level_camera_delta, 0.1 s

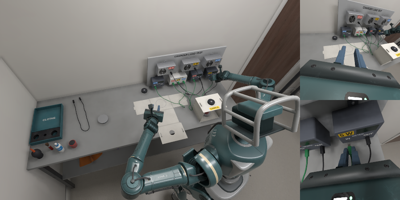R 592 1069 1100, -17 77 62, 96 -1 28, 11. L 66 866 621, 17 38 91, 98 -1 -18, 27. Base. Camera 1139, 3 79 62, 100 -3 0

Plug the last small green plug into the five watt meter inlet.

R499502504500500500489 B500500500
